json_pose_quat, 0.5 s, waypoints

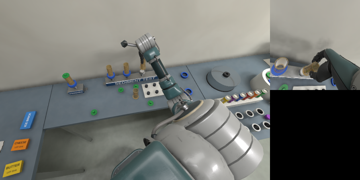R 514 -430 190, 1 -2 -100, 68 -74 2, 29, tips 15 24 124, 23 66 126, 7 69 125, -10 43 56, -22 42 51. Base. Head -38 58. Camera 107 -48 709, 42 -33 -85, -62 -78 0
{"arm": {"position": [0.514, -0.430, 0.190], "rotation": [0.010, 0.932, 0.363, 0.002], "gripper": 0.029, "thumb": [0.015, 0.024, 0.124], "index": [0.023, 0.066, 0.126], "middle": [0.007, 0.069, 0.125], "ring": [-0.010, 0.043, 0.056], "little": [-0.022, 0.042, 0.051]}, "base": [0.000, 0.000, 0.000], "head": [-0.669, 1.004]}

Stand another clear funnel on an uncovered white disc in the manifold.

{"arm": {"position": [0.514, -0.431, 0.178], "gripper": 0.014, "thumb": [0.015, 0.034, 0.122], "index": [0.023, 0.061, 0.124], "middle": [0.007, 0.063, 0.123], "ring": [-0.010, 0.042, 0.056], "little": [-0.021, 0.041, 0.051]}, "head": [-0.659, 0.998]}
